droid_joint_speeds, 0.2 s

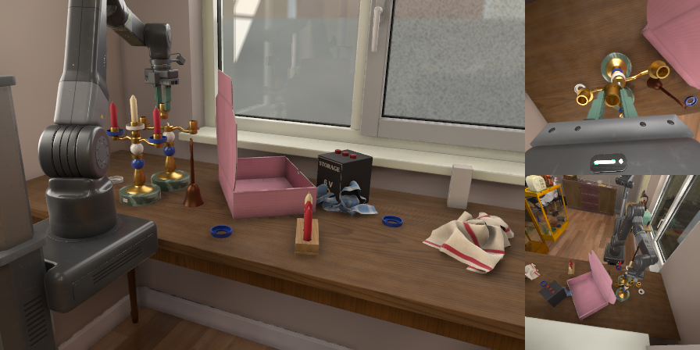R joints -23 33 73 0 74 -149, 570 142 1134, 1 0 -100, -15 -99 0, 27. Torso joints 535. Base. Camera -624 -757 1373, 87 39 -31, 41 -91 2

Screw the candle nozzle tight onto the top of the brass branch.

[-0.03, -0.08, 0.13, 0.00, -0.05, 0.03, 1.00, 0.000, 0.000, 0.000, 0.00]
